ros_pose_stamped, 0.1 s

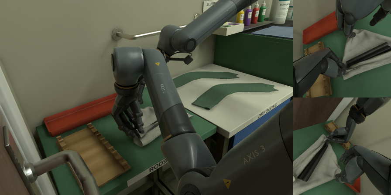R 602 55 82, 20 -4 -98, 16 99 0, 44, tips 17 17 124, 26 77 124, 6 77 125, -15 77 121. L 519 172 45, -48 -9 -87, -86 -16 49, 0, tips 16 -42 124, 24 -51 125, 6 -50 126, -13 -47 121. Camera 125 480 425, 66 -58 -48, -69 -72 -7
right_pose: {position: {x: 0.6015, y: 0.0552, z: 0.0818}, orientation: {x: 0.078, y: 0.992, z: -0.010, w: 0.102}}
right_gripper: {position: 0.0436}
right_thumb: {thumb_x: 0.0167, thumb_y: 0.0169, thumb_z: 0.1237}
right_index: {index_x: 0.0263, index_y: 0.0769, index_z: 0.1244}
right_middle: {middle_x: 0.0056, middle_y: 0.0772, middle_z: 0.1246}
right_ring: {ring_x: -0.0153, ring_y: 0.0769, ring_z: 0.1208}
left_pose: {position: {x: 0.5188, y: 0.1716, z: 0.0451}, orientation: {x: 0.743, y: -0.620, z: -0.160, w: 0.193}}
left_gripper: {position: 0.0000}
left_thumb: {thumb_x: 0.0160, thumb_y: -0.0418, thumb_z: 0.1238}
left_index: {index_x: 0.0238, index_y: -0.0507, index_z: 0.1250}
left_middle: {middle_x: 0.0056, middle_y: -0.0500, middle_z: 0.1257}
left_ring: {ring_x: -0.0126, ring_y: -0.0472, ring_z: 0.1209}

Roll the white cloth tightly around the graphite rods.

right_pose: {position: {x: 0.6181, y: 0.0662, z: 0.0742}, orientation: {x: 0.079, y: 0.991, z: -0.012, w: 0.110}}
right_gripper: {position: 0.0440}
right_thumb: {thumb_x: 0.0168, thumb_y: 0.0166, thumb_z: 0.1237}
right_index: {index_x: 0.0262, index_y: 0.0769, index_z: 0.1243}
right_middle: {middle_x: 0.0056, middle_y: 0.0773, middle_z: 0.1246}
right_ring: {ring_x: -0.0153, ring_y: 0.0764, ring_z: 0.1208}
left_pose: {position: {x: 0.5190, y: 0.1716, z: 0.0450}, orientation: {x: 0.743, y: -0.620, z: -0.160, w: 0.194}}
left_gripper: {position: 0.0003}
left_thumb: {thumb_x: 0.0225, thumb_y: -0.0777, thumb_z: 0.1035}
left_index: {index_x: 0.0218, index_y: -0.0270, index_z: 0.1131}
left_middle: {middle_x: 0.0056, middle_y: -0.0365, middle_z: 0.1179}
left_ring: {ring_x: -0.0130, ring_y: -0.0472, ring_z: 0.1209}
